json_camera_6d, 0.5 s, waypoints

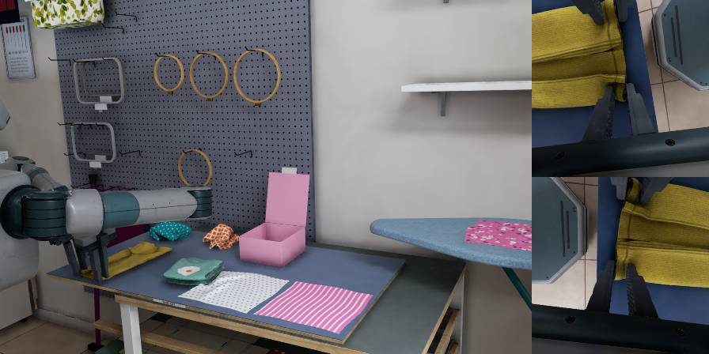R -538 324 1710, 2 94 34, 55 -29 78, 19. L -630 315 1774, 18 95 25, -54 30 -78, 19. Base. Camera 657, -4 -98 -20
{"right": {"position": [-0.538, 0.324, 1.710], "rotation": [-0.834, -0.167, 0.526, 0.552, -0.294, 0.781], "gripper": 0.019}, "left": {"position": [-0.630, 0.315, 1.774], "rotation": [0.822, -0.004, -0.569, -0.541, 0.305, -0.784], "gripper": 0.019}, "base": [0.000, 0.000, 0.000]}

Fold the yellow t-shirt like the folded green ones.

{"right": {"position": [-0.535, 0.325, 1.715], "rotation": [-0.834, -0.171, 0.525, 0.552, -0.299, 0.779], "gripper": 0.012}, "left": {"position": [-0.627, 0.316, 1.778], "rotation": [0.822, -0.005, -0.569, -0.541, 0.305, -0.784], "gripper": 0.012}, "base": [0.000, 0.000, 0.000]}
